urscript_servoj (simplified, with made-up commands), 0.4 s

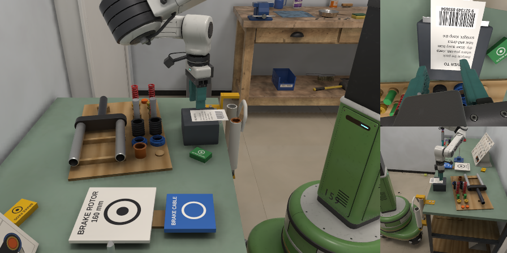R joints 2 71 120 123 -57 -77 51, 430 -250 121, 0 0 -100, 9 100 0, 49. Torso joints 596. Base. Camera 840 590 558, -36 -79 -49, -91 42 0
servoj([0.0371, 1.2361, 2.0958, 2.1462, -0.9884, -1.3491, 0.8951])
rq_move(123)
set_torso([0.596])
set_base([0.000, 0.000, 0.0000])

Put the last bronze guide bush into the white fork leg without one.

servoj([-0.1925, 1.3461, 2.1219, 2.0583, -1.0894, -1.2155, 1.0421])
